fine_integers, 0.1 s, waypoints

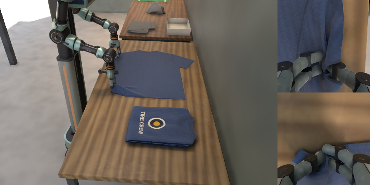R 249 -193 25, -1 6 -100, -16 98 6, 0, tips 0 -5 142, 12 6 144, -12 7 144. L 167 225 26, 1 -5 -100, -100 7 -1, 0, tips 0 9 143, 12 -9 144, -12 -8 144. Base. Camera 628 -1482 924, -13 81 -58, 99 16 0
24893,-19300,2531,-2525,31296,1022,0,0,-514,14213,1152,607,14432,-1152,728,14440,16655,22498,2628,21236,-22714,659,0,0,866,14290,1152,-855,14447,-1152,-759,14424,0,0,0

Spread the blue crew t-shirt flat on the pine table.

23112,-20016,3025,-2519,31281,918,0,0,1674,12826,1152,-1262,13442,-1152,-1142,13523,14679,21854,3097,21237,-22729,615,0,0,-1428,12894,1152,979,13535,-1151,1103,13506,12,-16,-2
